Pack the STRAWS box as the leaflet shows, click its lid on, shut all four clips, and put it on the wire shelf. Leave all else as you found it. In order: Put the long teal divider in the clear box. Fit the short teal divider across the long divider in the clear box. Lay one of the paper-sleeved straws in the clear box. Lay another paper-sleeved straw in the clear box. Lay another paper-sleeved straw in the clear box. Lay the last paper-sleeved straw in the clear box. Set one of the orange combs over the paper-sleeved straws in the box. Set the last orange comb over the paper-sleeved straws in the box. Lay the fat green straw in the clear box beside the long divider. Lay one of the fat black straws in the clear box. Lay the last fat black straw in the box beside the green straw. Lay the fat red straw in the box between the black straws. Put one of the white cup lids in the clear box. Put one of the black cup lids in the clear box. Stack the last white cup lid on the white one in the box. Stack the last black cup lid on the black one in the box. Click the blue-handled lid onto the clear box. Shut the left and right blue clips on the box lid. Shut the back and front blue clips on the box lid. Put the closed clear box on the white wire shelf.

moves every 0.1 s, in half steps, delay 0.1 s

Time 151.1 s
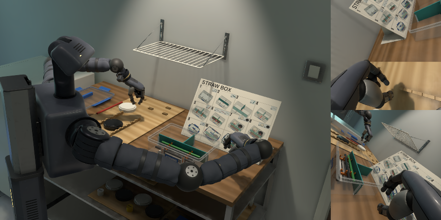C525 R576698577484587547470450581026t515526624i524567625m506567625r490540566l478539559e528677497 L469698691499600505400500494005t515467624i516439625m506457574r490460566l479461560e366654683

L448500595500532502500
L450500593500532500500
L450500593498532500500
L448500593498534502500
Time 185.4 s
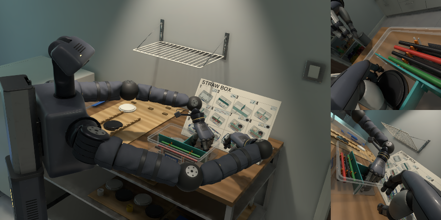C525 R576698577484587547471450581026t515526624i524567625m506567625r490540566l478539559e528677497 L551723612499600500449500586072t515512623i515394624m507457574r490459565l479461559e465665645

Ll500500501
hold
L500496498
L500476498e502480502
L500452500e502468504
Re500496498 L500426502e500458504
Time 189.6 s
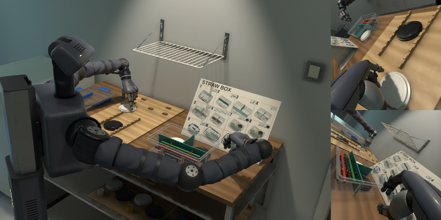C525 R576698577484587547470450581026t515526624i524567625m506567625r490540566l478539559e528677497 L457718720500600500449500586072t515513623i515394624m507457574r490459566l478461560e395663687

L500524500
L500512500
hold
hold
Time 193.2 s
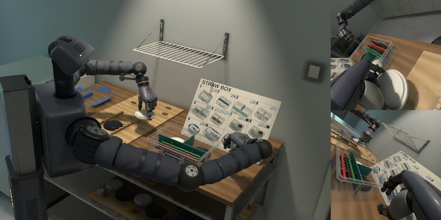C525 R576698577484587547470450582026t515526624i524567625m506567625r490540566l478539559e528677497 L488701655500600501449499586066t515508624i515397625m507457572r490459565l479461558e403656687

L581498436e586498485
L585500441e587500479
L585502443e587498473
L586500445e586498467
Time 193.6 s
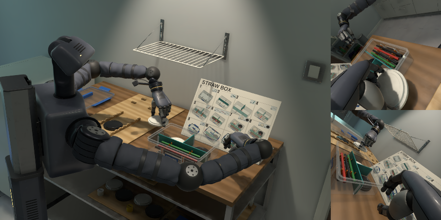C525 R576698577484587547470450582026t515526624i524567625m506567625r490540566l478539559e528676497 L506701641500600500449499586066t515508624i515397625m507457572r490459565l479461558e423655682

L582506448e582500463
L571514455e570504463
L545522473e541510476
L517524490e519514490
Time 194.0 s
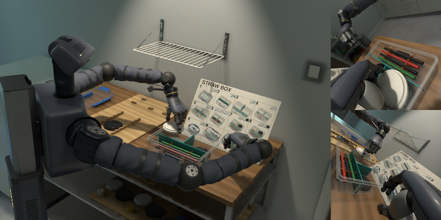C525 R577698577484587547471450581026t515526624i524567625m506567625r490540566l478539559e528676497 L523703630500600500449499586066t515508624i515397625m507457572r490459565l479461558e438656674

L502516500e502508500
L500504502498500498500e498502502
L500500500
hold
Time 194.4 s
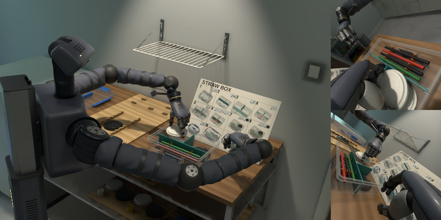C525 R576698577484587547470450581026t515526624i524567625m506567625r490540566l478539559e528677497 L524706630501600500449501586066t515508624i515397625m507457572r490459565l479461558e438657674

hold
L497506508498500500500
L497512514496500500500
L499522512
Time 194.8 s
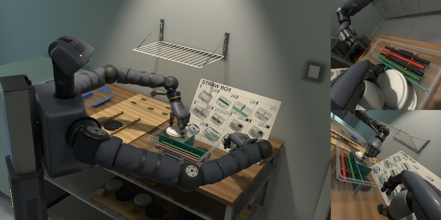C525 R576698577484587547470450581026t515526624i524567625m506567625r490540566l478539559e528677497 L523707631501600499449501586066t515508624i515397625m507457572r490459565l479461558e437659674

L500532504
L500544500
L500552500
L500548500
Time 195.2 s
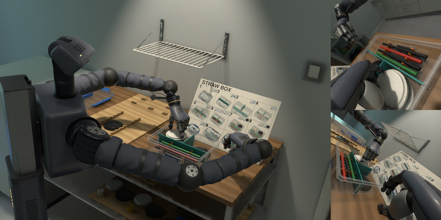C525 R576698577484587547471450581026t515526624i524567625m506567625r490540566l478539559e528677497 L523715632501600498449502586066t515508624i515397625m507457572r490459565l479461558e437664674

L500534502i500503501e502510498
L500516502t500499500i500501500
L500504500500500500500t500501500i500499500
Lt500502500i500498499
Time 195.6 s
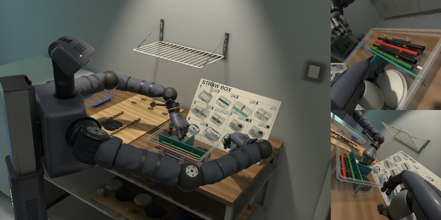C525 R576698577484587547471450581026t515526624i524567625m506567625r490540566l478539559e528677497 L523721632501600498449502586067t515509623i515398625m507457572r490459565l479461558e438665674

Lt500503500i500496499
Lt500503500
hold
Lt500502499m500500501
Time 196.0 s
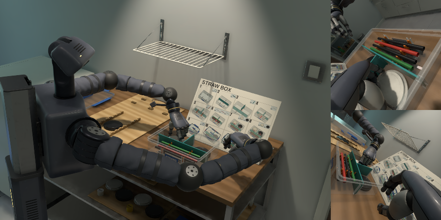C525 R576698577484587547470450581026t515526624i524567625m506567625r490540566l478539559e528677497 L523721632500600498449502586071t515513623i515396624m507457572r490459565l479461558e438665674

Lt500501500r500500501l500500501
hold
Lt500499501m500500501
hold
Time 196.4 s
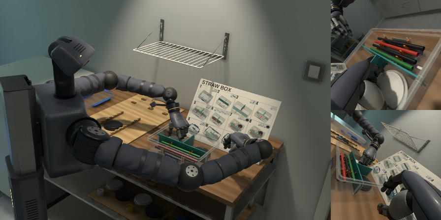C525 R576698577484587547470450581026t515526624i524567625m506567625r490540566l478539559e528677497 L523721632501600498449502586072t515514623i515396624m507457574r490459566l479461559e438665674

hold
hold
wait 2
L500478500
L500452498
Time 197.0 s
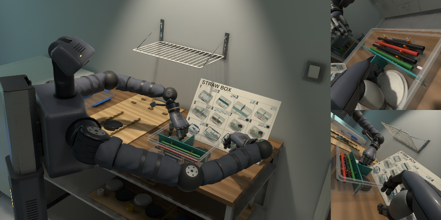C525 R576698577484587547471450581026t515526624i524567625m506567625r490540566l478539559e528677497 L523721632500600498449502586071t515513623i515396624m507457574r490459566l479461559e438664674

L500424498
L494412501500498500500e493454507
L471428511500490500500
L443458522500478502500
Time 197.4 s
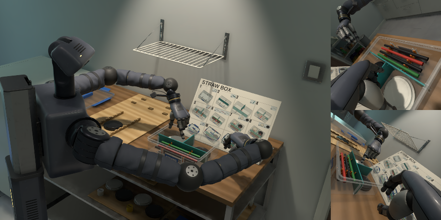C525 R577698577484587547471450581026t515526624i524567625m506567625r490540566l478539559e528677497 L523704632501600498448502585071t515513623i515396624m507457574r490459566l479461559e434656676

L426482532500468502500
L418492535500464500500
L410498537500464500500
L405498538500464500500e385490524
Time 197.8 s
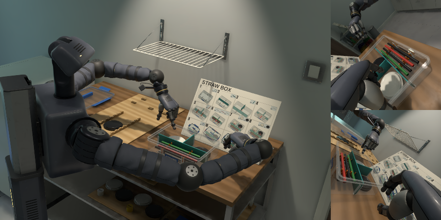C525 R576698577484587547470450581026t515526624i524567625m506567625r490540566l478539559e528677497 L506700639501600499429502570071t515513623i515396624m507457574r490459566l479461559e412653685

L401502540500462502500e378488515
L401500542500462502500
L401500542500464502500
L401500542500464502500
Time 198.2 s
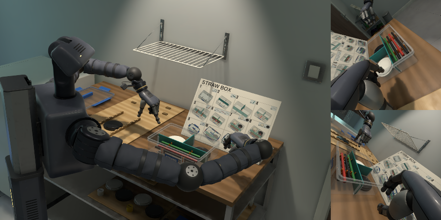C525 R576698577484587547471450581026t515526624i524567625m506567625r490540566l478539559e528677497 L485700649501600499412502547071t515513623i515396624m507457574r490459566l479461559e385653687

L401500542500464502500
L403500540502462502500
L405502540502462502500
L409508539500464502500
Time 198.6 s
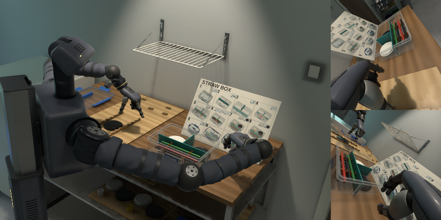C525 R576698577484587547470450581026t515526624i524567625m506567625r490540566l478539559e528677497 L463700658501600500402501520071t515513623i515396624m507457574r490459566l479461559e358657679

L422522532500464502500
L437534525502464502500
L456550519502466502500
L472562513500468500500
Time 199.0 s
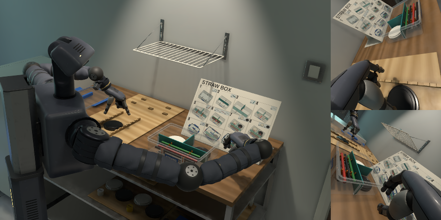C525 R576698577484587547470450581026t515526624i524567625m506567625r490540566l478539559e528677497 L446708665500600500401500490071t515513623i515396624m507457574r490459566l479461559e342659670

L485556506500478500500
Re500498500 L494540501500490500500e500506500
L500520500500496500500
hold
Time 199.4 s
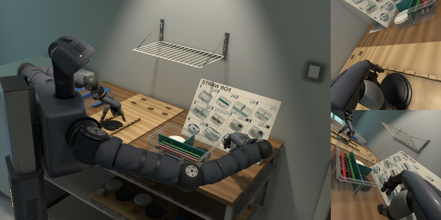C525 R576698577484587547470450581026t515526624i524567625m506567625r490540566l478539559e528676497 L444717666501600500402501479071t515513623i515396624m507457574r490459566l479461559e341660668

hold
hold
L500512500
L498524500502500502500
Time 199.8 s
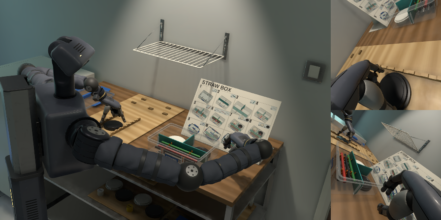C525 R576698577484587547470450581026t515526624i524567625m506567625r490540566l478539559e528677497 L444718666500600500402501479071t515513623i515396624m507457574r490459566l479461559e341660668

L498524502
L500520500
L500512500
hold
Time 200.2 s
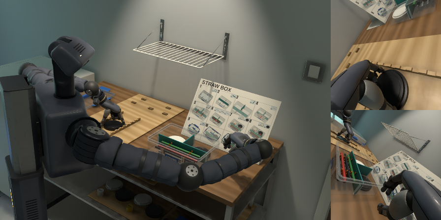C525 R576698577484587547470450581026t515526624i524567625m506567625r490540566l478539559e528677497 L444722666500600501402500479072t515513623i515395624m507457574r490459566l479461559e342659669

hold
Lt500493501i500504501
Li500505501
Lt500492501i500505501
Lt500496502i500501500
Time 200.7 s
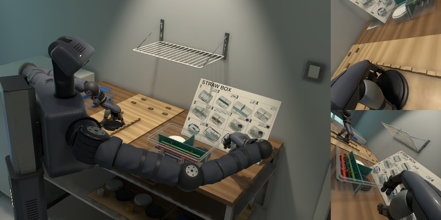C525 R576698577484587547471450581026t515526624i524567625m506567625r490540566l478539559e528677497 L444722666500600501402500479068t515511622i515398625m507457574r490459566l479461559e342659669

Lm500500499r500500499
Ll500500499
hold
hold
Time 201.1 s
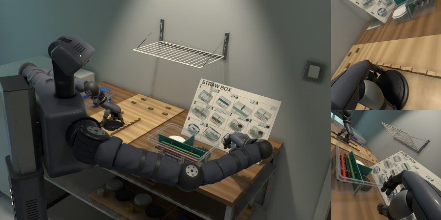C525 R576698577484587547471450581026t515526624i524567625m506567625r490540566l478539559e528677497 L444722666500600501402500479069t515511623i515398625m507457573r490459565l479461559e342659669

hold
L500500500
L500496500
L500492500
L500486500
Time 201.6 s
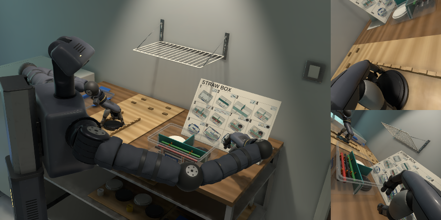C525 R576698577484587547470450581026t515526624i524567625m506567625r490540566l478539559e528677497 L444721666500600501402500479068t515511623i515399625m507457573r490459565l478461558e342659669

L500472498500504500500
L504454496500510500500
L515434492500520500500
L532422485500528500500
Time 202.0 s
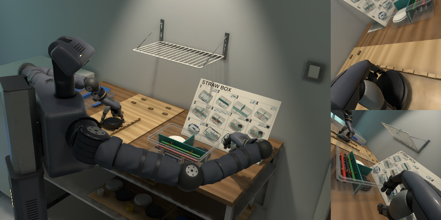C525 R576698577484587547470450581026t515526624i524567625m506567625r490540566l478539559e528677497 L445714666500600501401500484068t515511623i515399625m507457573r490459565l478461558e342659669

L557434474500534500500
L577454462500534500500
L589478455500532502500
L594494452498528502500
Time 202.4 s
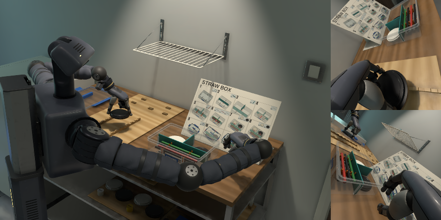C525 R576698577484587547470450582026t515526624i524567625m506567625r490540566l478539559e528677497 L461701658499600501401499512068t515511623i515399625m507457573r490459565l478461558e360656680

L596500452498526500500e617478539
L594500452500528498500
L593498454500528498500
L594500452500526500500
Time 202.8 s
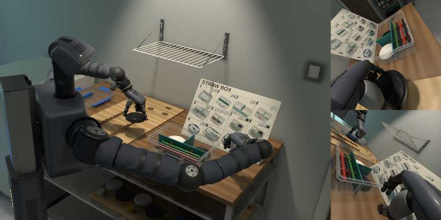C525 R576698577484587547470450582026t515526624i524567625m506567625r490540566l478539559e528677497 L479701648499600501405499530068t515511623i515399625m507457573r490459565l478461558e386652687

L596502452500526498500
L596502452500528498500
L593500454500528498500e608494483
L593500454500526498500
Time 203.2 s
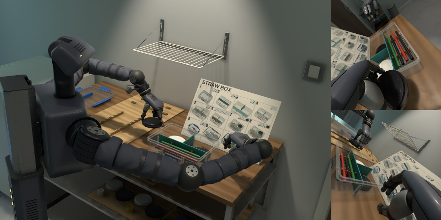C525 R576698577484587547470450582026t515526624i524567625m506567625r490540566l478539559e528677497 L500701637499600501413499549068t515511623i515399625m507457573r490459565l478461558e412651685

L593500454500526500500
L594500452500528500500
L594500452500528498500
L593500454498526498500
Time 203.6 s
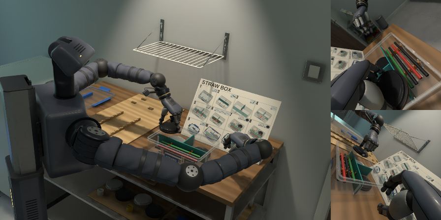C525 R576698577484587547470450582026t515526624i524567625m506567625r490540566l478539559e528677497 L521701627499600501425498566068t515511623i515399625m507457573r490459565l478461558e436653675

L595502454500526498500e596512432
L593502454500528498500e597510418
L585506457500528498500e590512411
L572514466500524500500
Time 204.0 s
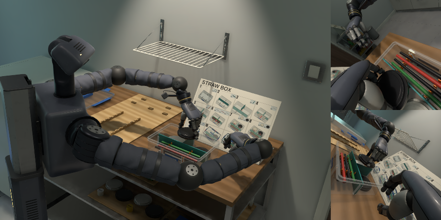C525 R576698577484587547471450582026t515526624i524567625m506567625r490540566l478539559e528677497 L541702616499600500441499581068t515511623i515399625m507457573r490459565l478461558e457657658

L547520479500514498500
L519526492500506498500
L504516502
L500506502
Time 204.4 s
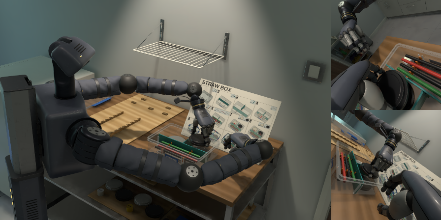C525 R576698577484587547471450581026t515526624i524567625m506567625r490540566l478539559e528677497 L550706612499600500449499586068t515511623i515399625m507457573r490459565l478461558e463660649

hold
hold
L506504503500500498500
L512510505498500496500
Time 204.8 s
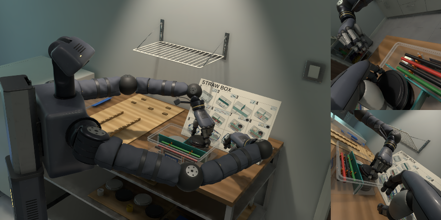C525 R576698577484587547470450581026t515526624i524567625m506567625r490540566l478539559e528677497 L550707612500600500449499586068t515511623i515399625m507457573r490459565l478461558e463660648

L508520503496500496500
L502530500
L500542500
L500548500
